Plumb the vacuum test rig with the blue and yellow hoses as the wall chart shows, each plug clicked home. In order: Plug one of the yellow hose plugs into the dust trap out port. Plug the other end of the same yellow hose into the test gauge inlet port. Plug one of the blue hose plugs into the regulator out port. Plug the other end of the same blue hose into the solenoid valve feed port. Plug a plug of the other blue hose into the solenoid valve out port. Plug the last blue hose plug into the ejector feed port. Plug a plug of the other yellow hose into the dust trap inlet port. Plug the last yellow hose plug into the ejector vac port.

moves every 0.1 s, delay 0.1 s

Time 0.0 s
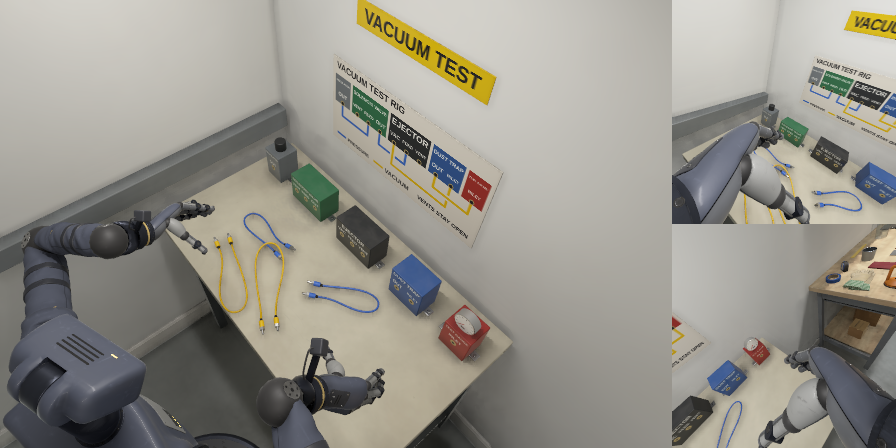C553 R509724335511565575590525465096t515488623i521606624m504606625r487607622l472604602e512693235 L423725417577564505503504400096t515512623i521394624m504394625r487393622l472396602e322738414

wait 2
Ri501500500r500489501l500498501
Ri502500500m501500500r500458494l502476507
Ri502500500m502500500r502437467l506446496
Rm502500500r503450448l507439468
Rl505462455
Rl501489465
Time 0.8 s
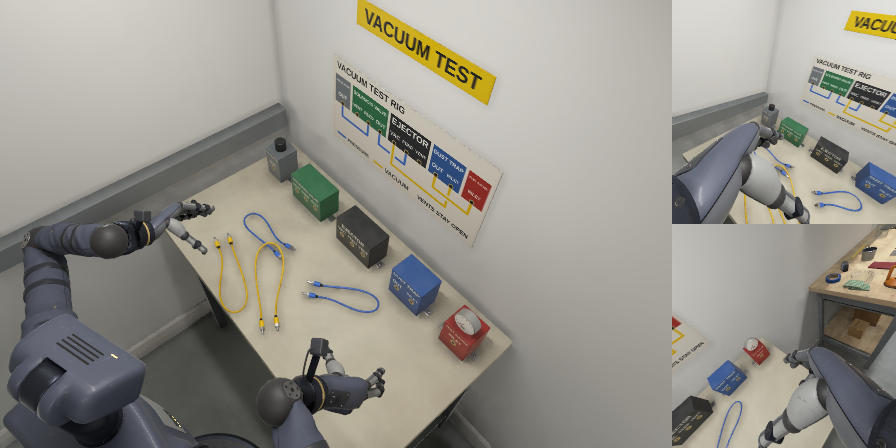C553 R509724335511565575590525465096t515488623i523605624m506606625r489543590l477549597e512693235 L423725417577564505503504400096t515512623i521394624m504394625r487393622l472396602e322738414

Rl500500486
Rr500501495l501500495
Rl501501497
Rr500500498l501500499 Li501500500r500511501l500502501
Rr500500499l500501499 Li502500500m501500500r500542494l502524507
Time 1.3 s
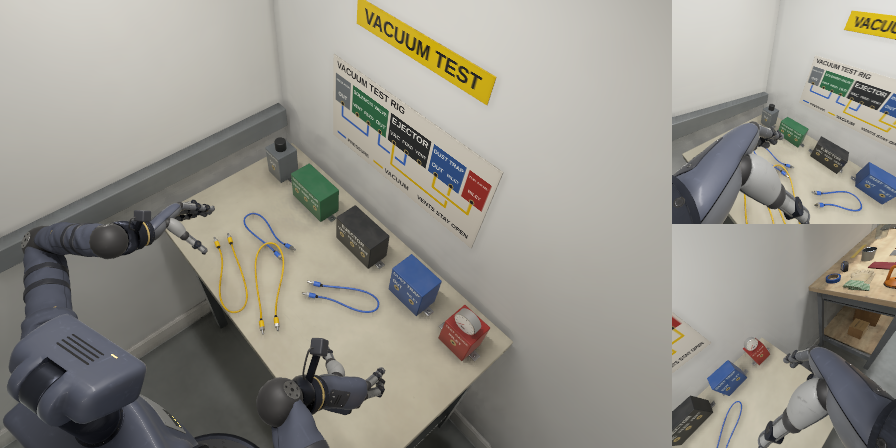C553 R509724335511565575590525465096t515488623i523606624m506606625r490540567l479538561e512693235 L423725417577564505503504400096t515512623i521394624m504394625r487393622l472396602e322738414

Li502500500m502500500r502563467l506554496
Lr503550448l507561468
Ll505538455
Ll501511465
Ll500500486
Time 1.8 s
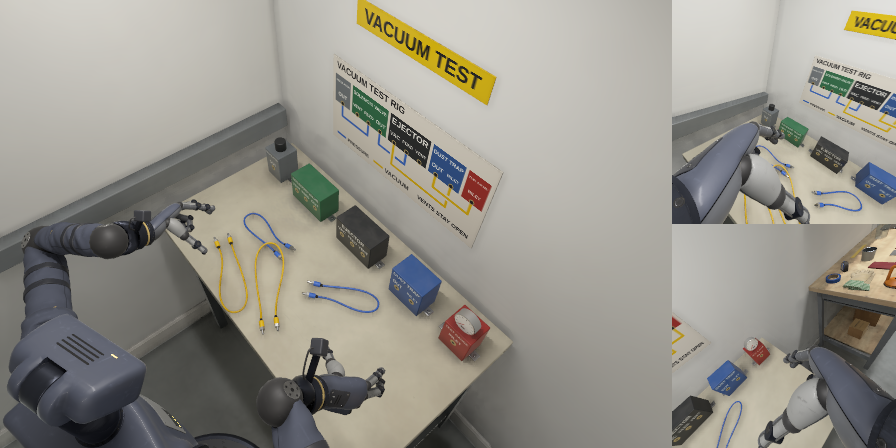C553 R509724335511565575590525465096t515488623i523606624m506606625r490540566l479539560e512693235 L423725417577564505503504400096t515512623i523394624m506394625r490460575l479462576e322738414

Lr500500498l501500496
R500498500 L500498500r500499496l501499497
R500494500e500494500 L500494500r500500498l501500498e500494500
R500489500e500488500 L500489500r500500498l500499499e499488500
R500484500e500483500 L500484500r500500498l500499499e499483500
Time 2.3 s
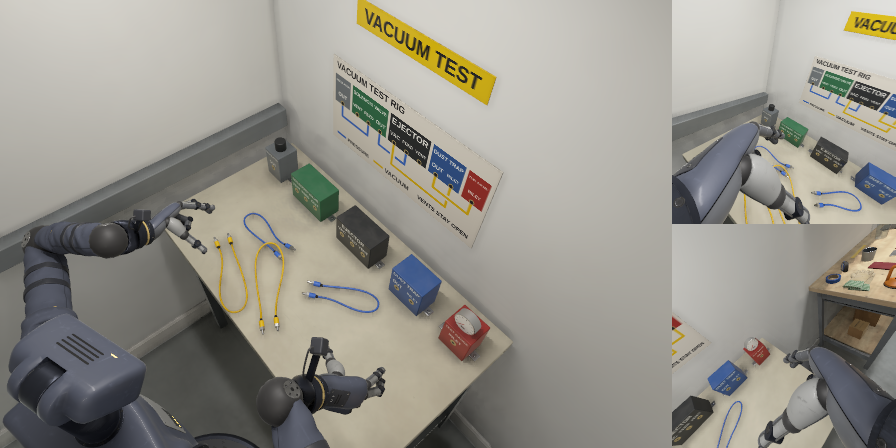C553 R509723335511565575590525465096t515488623i523606624m506606625r490540566l479539560e512692235 L423724417577564505503504400096t515512623i523394624m506394625r490460568l479462561e323737414

R500479499e500480500 L500479500e501481501
R500474500e499477500 L500474500e503477501
R500475500e499477500 L500475500e502477501
R500477500e499478500 L500477500e501478501
R500480500e500480500 L500480500e500480500
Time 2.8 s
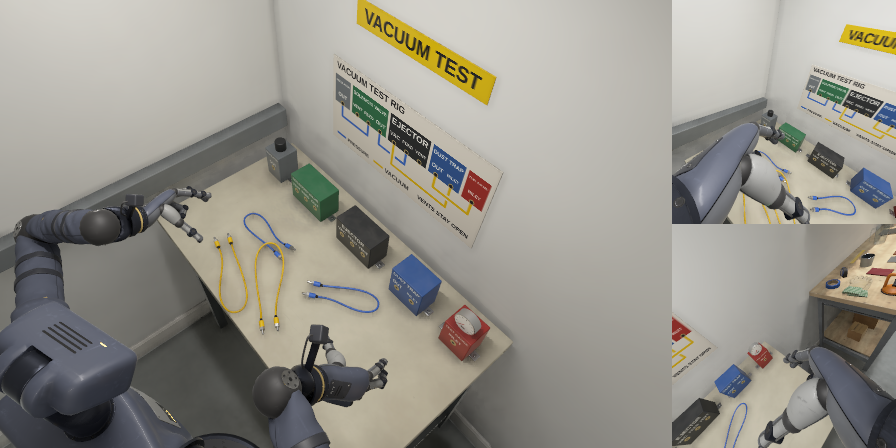C553 R509713335511565575590525465096t515488623i523606624m506606625r490540566l479539560e512681235 L423713417577563505503504400096t515512623i523394624m506394625r490460566l479461560e323726415

R500480500e500480500 L500480499e500480500
R500479500e500480500 L500479499e500480500
R500480500e500480500 L500480500e500480500
R499480500e500480500 L500480500e500480500
R499481500e500481500 L500481500e500481500
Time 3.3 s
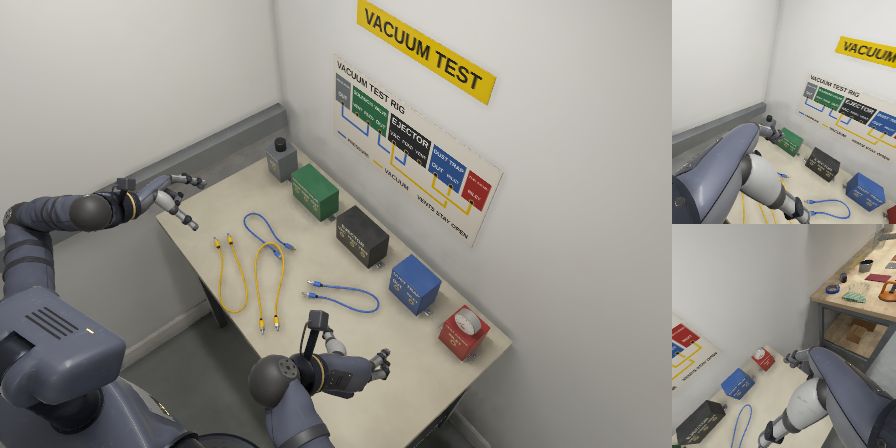C553 R509700335511565575590525465096t515488623i523606624m506606625r490540566l479539560e512670235 L423700417577564505503504400096t515512623i523394624m506394625r490460566l479461560e323714415

R500482500e501482500 L500482500e500482500
R500482500e501481500 L500481500e499481500
R500480500e500480500 L500480500e499480500
R500481499e500481500 L500481500e499481500
R500480499e500481499 L499481500e500481500
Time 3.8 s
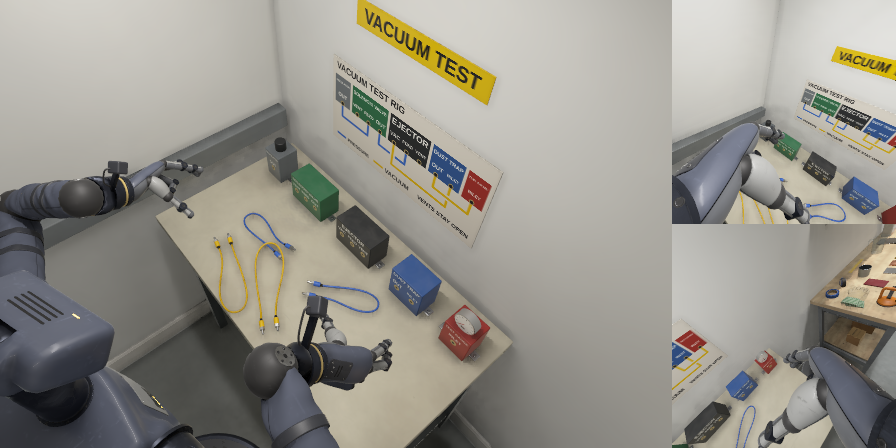C553 R509689335511565575590525465096t515488623i523606624m506606625r490540566l479539560e512659235 L423690417577564505503504400096t515512623i523394624m506394625r490460566l479461560e323704415

R500481500e500480500 L500480499e500480500
R500480500e500479500 L500479500e500479500
R500480500e501479500 L500480500e499479499
R500484500e502480501 L500484500e496481498
R500490500e501486501 L500490500e497487498
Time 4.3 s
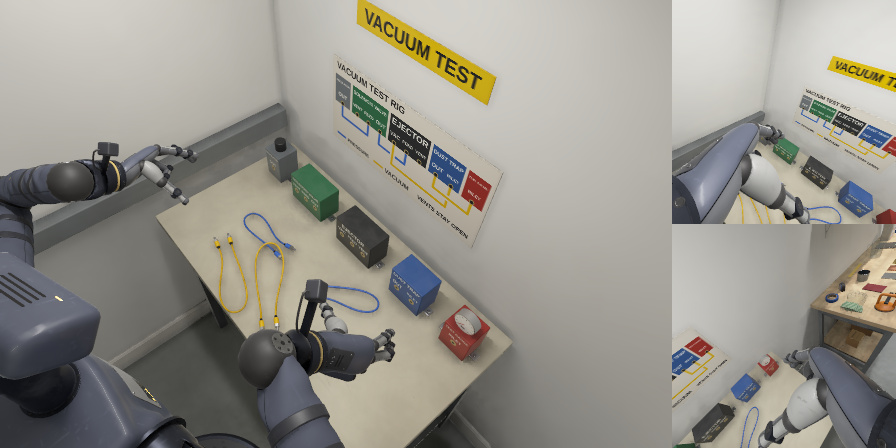C553 R509679335511565575590525465096t515488623i523606624m506606625r490540566l479539560e512648235 L423679417577564505503504400096t515512623i523394624m506394625r490460566l479461560e323693415

Le498493499
hold
hold
hold
hold
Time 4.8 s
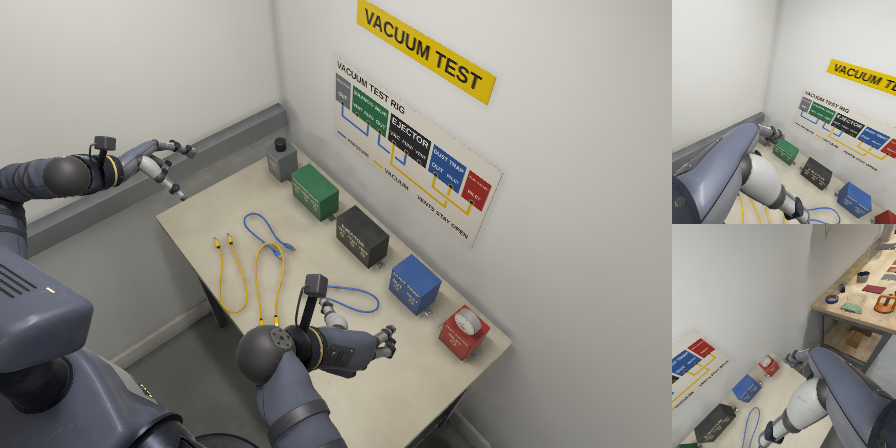C553 R509676335511565575590525465096t515488623i523606624m506606625r490540566l479539560e512645235 L423677417577564505503504400096t515512623i523394624m506394625r490460566l479461560e322689414

B501500501
B508500509
B521500526
R501500504 L501501504 B534501544
R503502509 L502503508 B542502555
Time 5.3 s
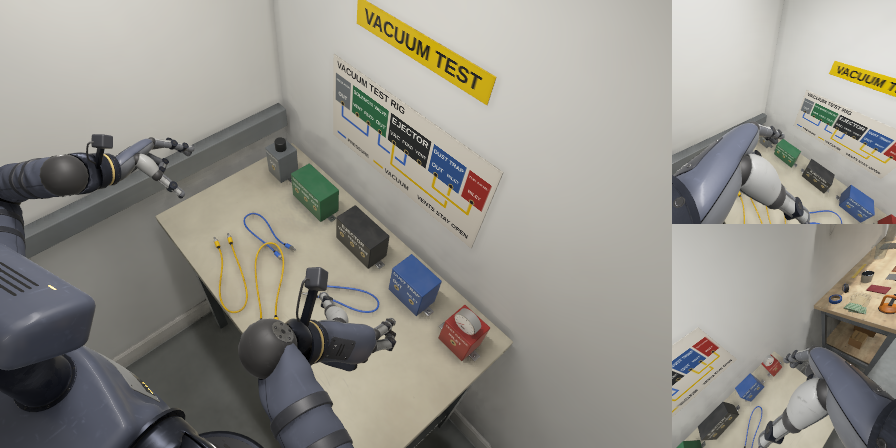C553 R509676340509565576591525468096t515488623i523606624m506606625r490540566l479539560e516645243 L421676419577563508506505400096t515512623i523394624m506394625r490460566l479461560e321689415

R502502510 B544502556
B538502547
B526501532
hold
R498497488 L499495489 B505500491
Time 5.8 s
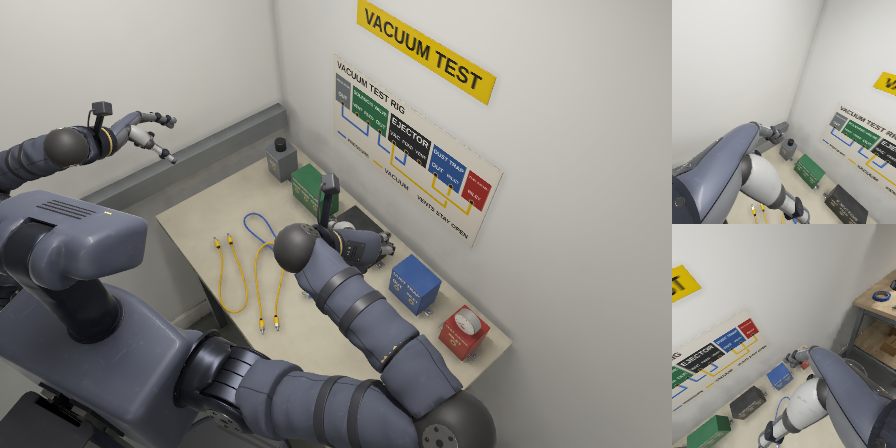C553 R510677382495566575596525485096t515488623i523606624m506606625r490540566l479539560e534644283 L409678444574564520524504403096t515512623i523394624m506394625r490460566l479461560e310689417

R500497489 B508500474
R504500497 B515500459
B521499447
L505504509 B526499436
R502501503 B528499431
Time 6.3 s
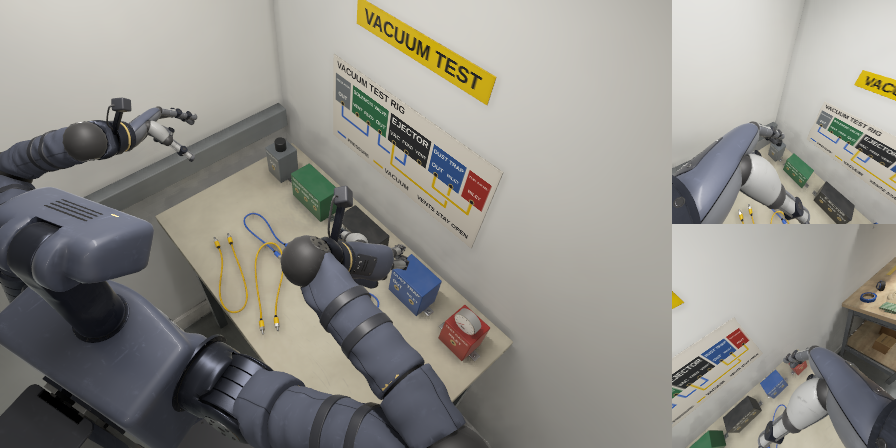C553 R519676372503565576594525475096t515488623i523606624m506606625r490540566l479539560e533645274 L425676445576563513513505401096t515512623i523394624m506394625r490460566l479461560e325689432

B528498430
B527498431
B524499438
B520499449
B516499461
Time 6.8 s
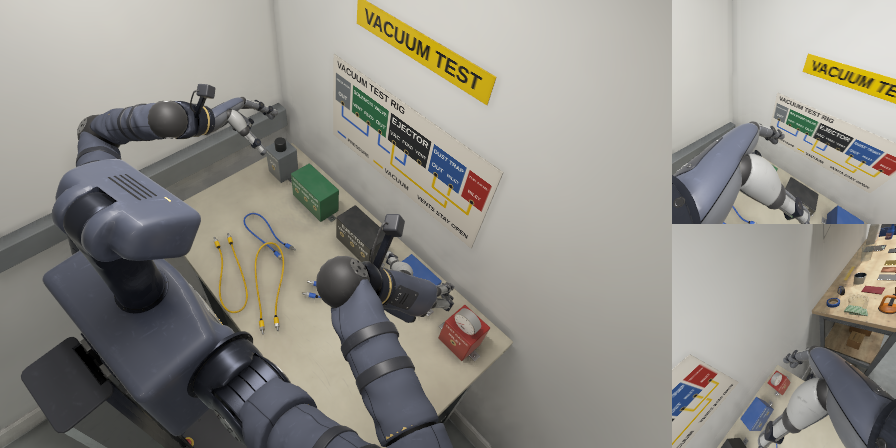C553 R538676354522565573584525452096t515488623i523606624m506606625r490540566l479539560e526646256 L466676449577564493488505401096t515512623i523394624m506394625r490460566l479461560e365689462

R497499502 B510500476
R497499500
R497498499 L495498498
hold
hold
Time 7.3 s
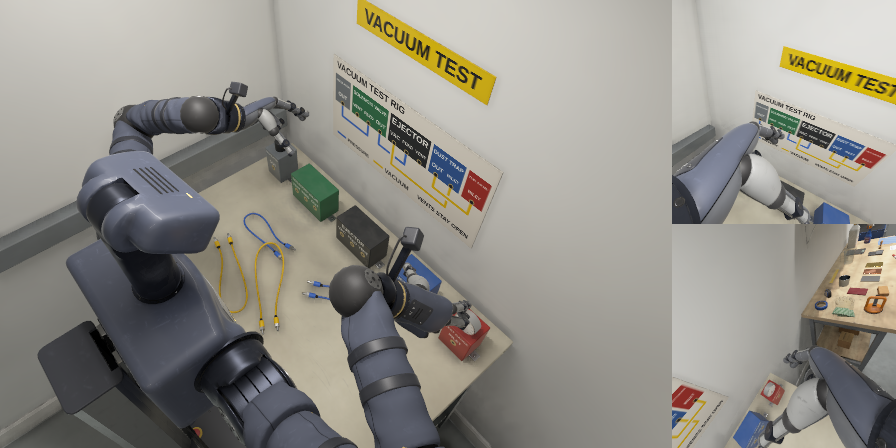C553 R543676349528565570580525446096t515488623i523606624m506606625r490540566l479539560e523645251 L478677449576564487480504402096t515512623i523394624m506394625r490460566l479461560e379689468

hold
hold
R501501500
hold
hold
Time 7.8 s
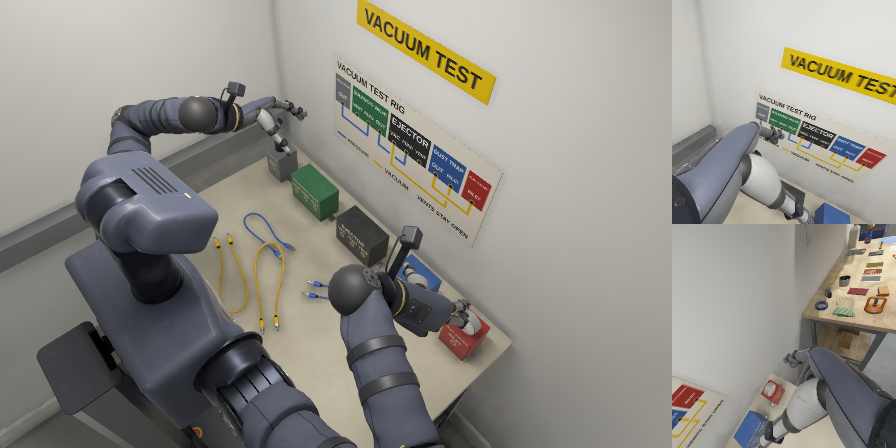C553 R543676349527565570580525446096t515488623i523606624m506606625r490540566l479539560e523645252 L478677449576564487480504402096t515512623i523394624m506394625r490460566l479461560e378689468

hold
R500502501500499500500t500505501i500491501m500494500 Lt500495501i500509501m500506500
R501503501t500512501i500485501m500488500 Lt500488501i500515501m500512500
Rt500512501i501486500m500488500 Lt500488501i501514500m500512500
Rt500513500i501489500m500488500 Lt500487500i501511500m500512500
